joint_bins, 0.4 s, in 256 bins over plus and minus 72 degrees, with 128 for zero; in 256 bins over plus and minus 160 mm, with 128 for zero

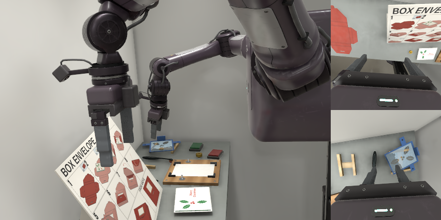R joints 99 71 -111 97 -72 -17 121, 497 -455 112, 21 -25 -95, -13 -97 22, 54. L joints 154 55 -134 124 -84 34 147, 383 267 311, -1 0 -100, 0 -100 0, 110. Torso joints 790. Base. Camera 167 813 511, 21 -95 -23, -98 -20 -8

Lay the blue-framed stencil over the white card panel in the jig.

119 125 130 97 134 132 168 125 128 128 128 128 128 128 128 255 129 128 128 128
